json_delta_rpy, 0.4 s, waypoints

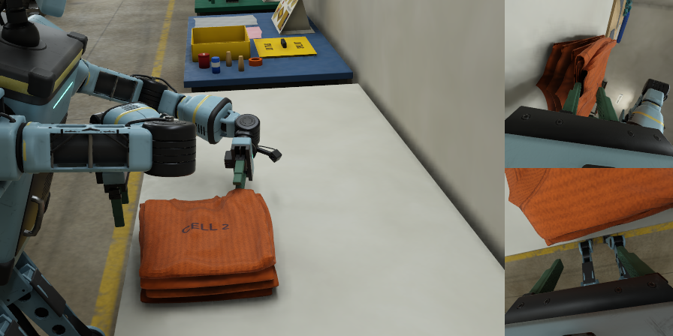R 224 58 894, 0 1 -100, 5 -100 -1, 100. L 497 148 895, -15 -93 -33, -6 -33 94, 29. Base. Camera 495 -1258 1584, 3 91 -41, 100 -4 -3

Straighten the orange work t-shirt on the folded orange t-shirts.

{"left": {"position": {"x": 0.1, "y": -0.1, "z": -0.1}, "grip": 0.21}}
